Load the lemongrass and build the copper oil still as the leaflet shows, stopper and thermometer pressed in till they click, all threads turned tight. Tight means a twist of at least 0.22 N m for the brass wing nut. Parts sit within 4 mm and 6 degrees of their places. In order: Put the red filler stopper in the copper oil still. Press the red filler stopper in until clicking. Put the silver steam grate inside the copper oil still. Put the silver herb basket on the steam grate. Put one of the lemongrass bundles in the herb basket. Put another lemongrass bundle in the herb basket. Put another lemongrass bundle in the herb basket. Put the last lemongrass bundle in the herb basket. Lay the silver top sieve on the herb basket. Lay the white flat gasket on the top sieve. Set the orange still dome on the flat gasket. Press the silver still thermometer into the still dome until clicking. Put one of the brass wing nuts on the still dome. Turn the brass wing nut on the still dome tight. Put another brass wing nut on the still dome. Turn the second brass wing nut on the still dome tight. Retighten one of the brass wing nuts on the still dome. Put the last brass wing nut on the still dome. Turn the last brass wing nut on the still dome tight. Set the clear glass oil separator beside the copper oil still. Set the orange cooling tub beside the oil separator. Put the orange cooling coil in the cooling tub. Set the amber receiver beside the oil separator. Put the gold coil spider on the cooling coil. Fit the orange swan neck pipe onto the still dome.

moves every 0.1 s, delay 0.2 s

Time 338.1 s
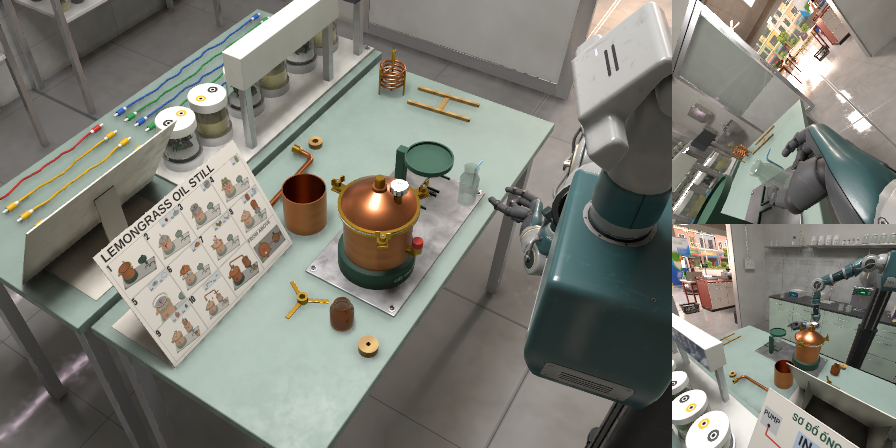C547 R595782540432507573573509568029t515516624i515577625m507543574r490541566l479539559e620700488

R486501518
R489500510
R494499504
hold
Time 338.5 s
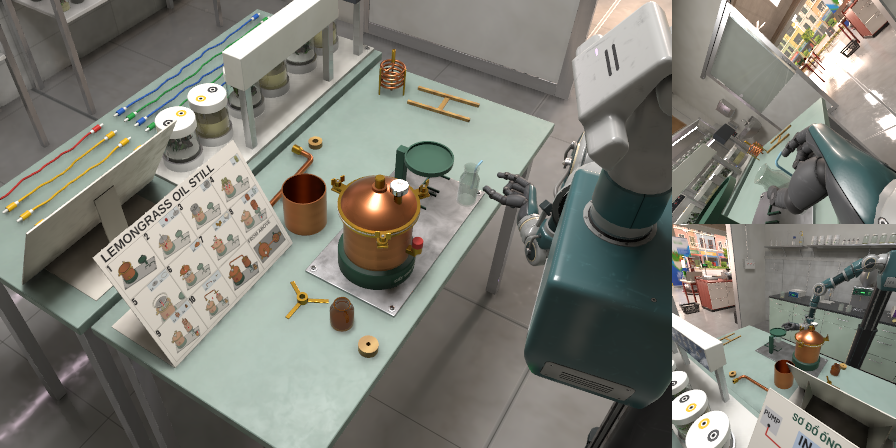C547 R591783552425502566566499575029t515516624i515577625m507543574r490541566l479539559e616707485

hold
hold
hold
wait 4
R495500506500498500500
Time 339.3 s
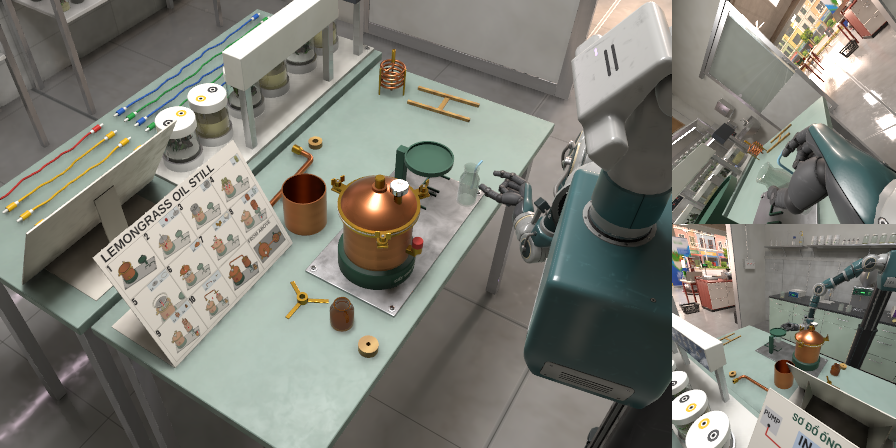C547 R590783553425502566566500575029t515516624i515577625m507543574r490541566l479539559e616707485

R490501513
R487501515500498500500
R487501512
R487500510
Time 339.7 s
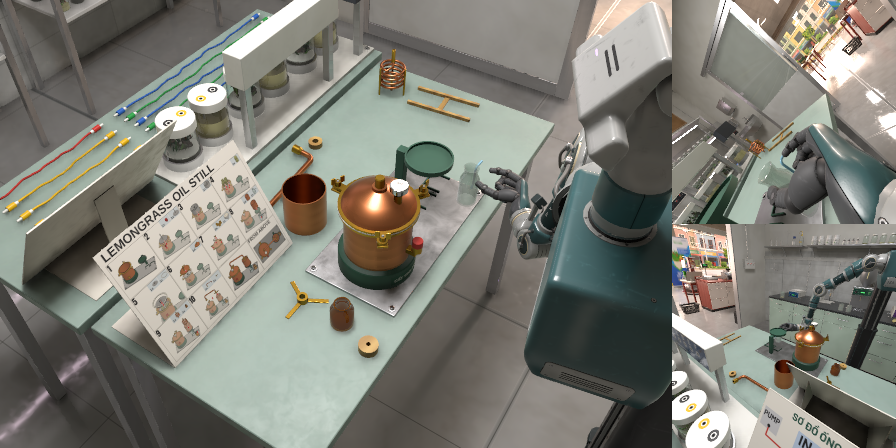C547 R588783556424502565565500576029t515516624i515577625m507543574r490541566l479539559e615708485

R487499509
R489499507
R492500505
R496499502
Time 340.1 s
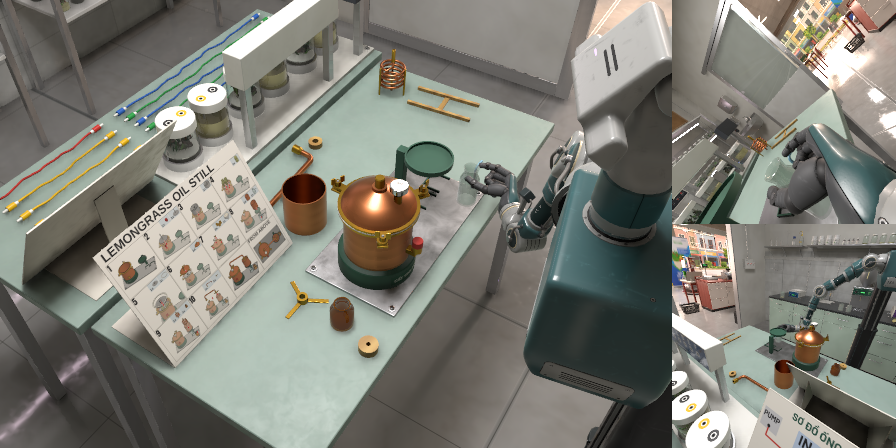C547 R582784561423502564564500577029t515516624i515577625m507543574r490541566l479539559e611710484

hold
hold
hold
Rt500505500i500495500
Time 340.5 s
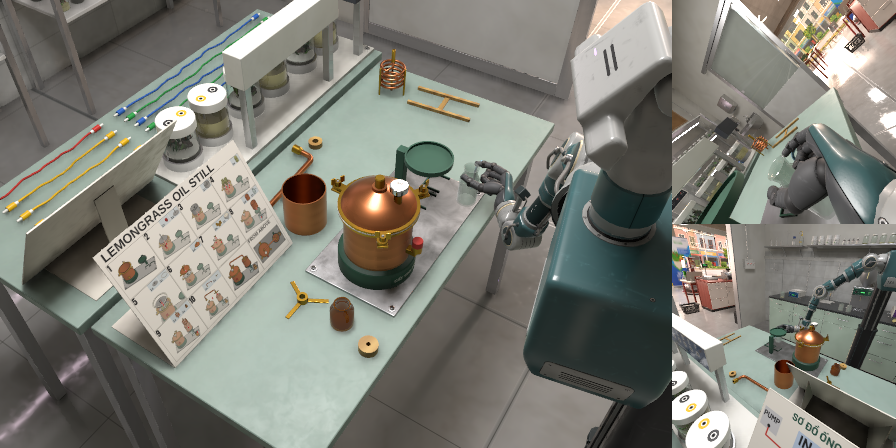C547 R581784563423502564564500577029t515516624i515577625m507543574r490541566l479539559e610711484

hold
Rt500505500i500495500
Rt500504500i500495500
Rt500504500i500495500
R500499499t500504500i500495500
